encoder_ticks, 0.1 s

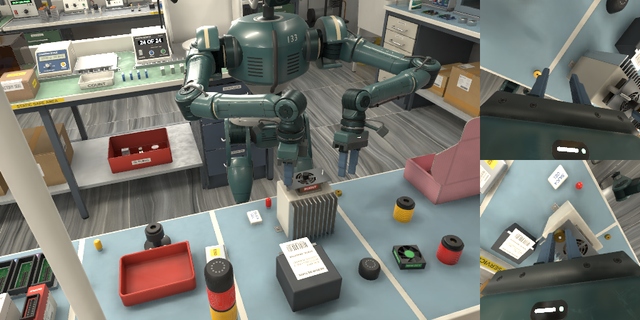R joints 82 11 -74 69 -103 101 166, 537 -38 183, 0 0 -100, -94 34 0, 21. L joints 75 49 -84 116 -114 76 103, 464 154 126, 30 -13 -94, 52 -81 28, 41. Torso joints 406. Base. Camera 1288 -219 756, -83 6 -55, 11 99 -5
2977,2177,1205,2838,878,3192,3931,21,2906,2600,1093,3362,747,2910,3217,41,406,0,0,2048

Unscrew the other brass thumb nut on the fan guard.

2976,2177,1204,2838,879,3192,3930,0,2952,2630,1100,3389,719,2859,2949,41,406,0,0,2048
